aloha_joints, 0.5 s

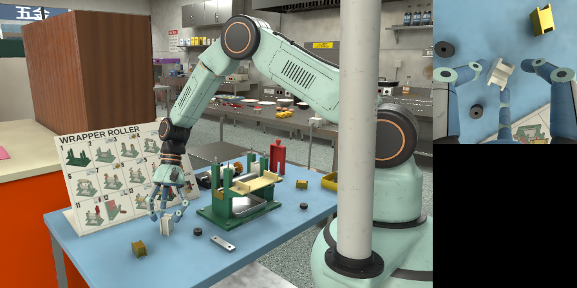R joints -18 48 91 30 49 -41, 455 253 48, -25 34 -91, 81 59 -1, 53, tips 0 -35 147, 30 17 146, -30 17 147. Torso joints 310. Base. Camera -285 672 501, 74 -61 -27, -64 -77 0
[-0.306, 0.841, 1.586, 0.518, 0.851, -0.713, 0.37, 0.000, -0.035, 0.147, 0.030, 0.017, 0.146, -0.030, 0.017, 0.147, 0.310, 0.000, 0.000, 0.000]

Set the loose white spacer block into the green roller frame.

[-0.306, 0.851, 1.585, 0.521, 0.842, -0.719, 0.31, 0.000, -0.030, 0.147, 0.026, 0.015, 0.146, -0.026, 0.014, 0.147, 0.310, 0.000, 0.000, 0.000]
